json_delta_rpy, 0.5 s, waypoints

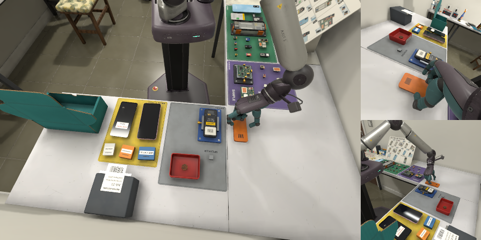R 569 217 22, 33 -6 -94, -17 -98 0, 36, tips 15 12 112, 15 82 113, 7 44 74, -10 40 66, -21 39 60. Base. Camera 827 -23 609, -46 2 -89, 7 100 -1

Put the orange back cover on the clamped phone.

{"arm": {"position": {"x": 1.0, "y": 1.5, "z": -22.3}, "rotation": {"roll": -0.2, "pitch": -0.6, "yaw": 0.0}, "thumb": {"thumb_x": 0.0, "thumb_y": -0.1, "thumb_z": 0.2}, "index": {"index_x": 0.1, "index_y": 0.2, "index_z": 0.1}, "middle": {"middle_x": 0.0, "middle_y": 0.0, "middle_z": 0.1}, "ring": {"ring_x": 0.0, "ring_y": -0.1, "ring_z": -0.4}, "little": {"little_x": -0.5, "little_y": 0.0, "little_z": -0.6}}}
